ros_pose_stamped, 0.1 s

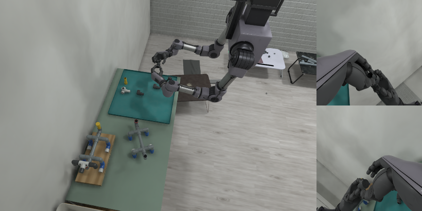R 536 -37 293, -3 100 1, 99 2 14, 48, tips 15 15 124, 23 78 125, 5 78 125, -11 40 66, -27 37 59. L 535 20 292, 3 -100 0, -99 -3 -14, 12, tips 15 -33 125, 22 -61 125, 5 -59 125, -12 -43 56, -28 -40 51. Base. Camera 380 1160 1428, 7 -57 -82, -99 -16 3
right_pose: {position: {x: 0.5357, y: -0.0373, z: 0.2929}, orientation: {x: -0.455, y: -0.537, z: -0.530, w: 0.473}}
right_gripper: {position: 0.0477}
right_thumb: {thumb_x: 0.0152, thumb_y: 0.0153, thumb_z: 0.1244}
right_index: {index_x: 0.0233, index_y: 0.0783, index_z: 0.1254}
right_middle: {middle_x: 0.0050, middle_y: 0.0777, middle_z: 0.1253}
right_ring: {ring_x: -0.0113, ring_y: 0.0402, ring_z: 0.0658}
right_little: {little_x: -0.0270, little_y: 0.0374, little_z: 0.0592}
left_pose: {position: {x: 0.5345, y: 0.0204, z: 0.2925}, orientation: {x: 0.473, y: -0.527, z: 0.540, w: 0.456}}
left_gripper: {position: 0.0121}
left_thumb: {thumb_x: 0.0150, thumb_y: -0.0325, thumb_z: 0.1246}
left_index: {index_x: 0.0216, index_y: -0.0606, index_z: 0.1255}
left_middle: {middle_x: 0.0050, middle_y: -0.0587, middle_z: 0.1247}
left_ring: {ring_x: -0.0118, ring_y: -0.0430, ring_z: 0.0558}
left_little: {little_x: -0.0278, little_y: -0.0403, little_z: 0.0508}
base: {forward: 0.0000, left: 0.0000, turn_left: 0.000}

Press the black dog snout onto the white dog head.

right_pose: {position: {x: 0.5365, y: -0.0243, z: 0.2921}, orientation: {x: -0.453, y: -0.531, z: -0.537, w: 0.474}}
right_gripper: {position: 0.0403}
right_thumb: {thumb_x: 0.0152, thumb_y: 0.0193, thumb_z: 0.1244}
right_index: {index_x: 0.0233, index_y: 0.0733, index_z: 0.1254}
right_middle: {middle_x: 0.0050, middle_y: 0.0727, middle_z: 0.1253}
right_ring: {ring_x: -0.0113, ring_y: 0.0402, ring_z: 0.0657}
right_little: {little_x: -0.0274, little_y: 0.0373, little_z: 0.0585}
left_pose: {position: {x: 0.5344, y: 0.0207, z: 0.2925}, orientation: {x: 0.473, y: -0.527, z: 0.539, w: 0.455}}
left_gripper: {position: 0.0004}
left_thumb: {thumb_x: 0.0175, thumb_y: -0.0545, thumb_z: 0.1166}
left_index: {index_x: 0.0207, index_y: -0.0482, index_z: 0.1211}
left_middle: {middle_x: 0.0050, middle_y: -0.0495, middle_z: 0.1204}
left_ring: {ring_x: -0.0117, ring_y: -0.0431, ring_z: 0.0558}
left_little: {little_x: -0.0276, little_y: -0.0404, little_z: 0.0508}
base: {forward: -0.0002, left: 0.0000, turn_left: 0.000}
